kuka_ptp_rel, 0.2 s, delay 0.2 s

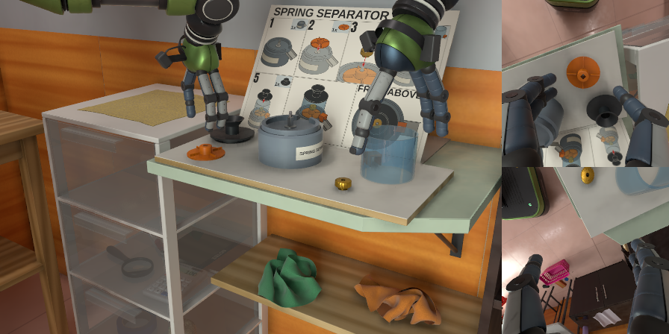R joints 5 45 31 -3 -116 -5, 626 -270 138, 0 0 -100, 100 0 0, 126, tips 0 -75 146, 12 74 147, -12 74 147. L joints -19 16 70 -39 -98 -74, 540 133 88, 0 0 -100, 4 100 0, 84, tips 0 51 146, 12 -50 147, -12 -50 147. Torso joints 829. Camera 88 -741 354, 50 79 -35, 84 -54 -2

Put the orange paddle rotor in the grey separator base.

L: PTP_REL {A1 -0.08, A2 0.26, A3 -1.56, A4 0.11, A5 0.97, A6 0.88}
L: GRIP(46.7)
L: SET_thumb({thumb_x 0.0, thumb_y -9.5, thumb_z 0.1})
L: SET_index({index_x 0.0, index_y 9.2, index_z 0.0})
L: SET_middle({middle_x 0.0, middle_y 9.2, middle_z 0.0})
